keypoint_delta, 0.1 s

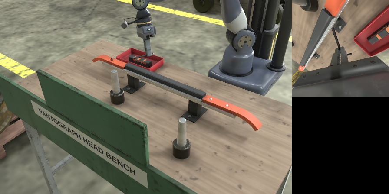R -19 610 1166, 10 95 -28, -29 30 91, 6. Base. Camera 744, -3 59 81, 100 5 0

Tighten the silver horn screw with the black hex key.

R444494520503479461509483448 B500500500
